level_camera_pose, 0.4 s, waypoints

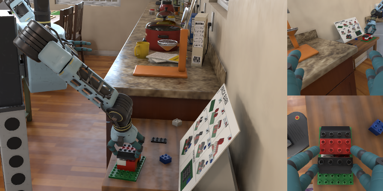R -39 602 1093, 10 88 46, 98 0 -21, 50, tips 18 -33 131, 19 33 131, -19 37 131, -19 -37 131. L -323 440 1843, 75 7 -65, -65 21 -73, 112, tips 19 66 131, 19 -66 131, -19 -66 131, -19 66 131. Base. Camera 682, 1 35 94, 100 -3 0
R490650523510588546598500479050t500500500i500500500m500500500r500500500 L419610711575507435435521427112t500500500i500500500m500500500r500500500 B500500500

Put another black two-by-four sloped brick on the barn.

R491651524510588546598500479051m500459486r500541486
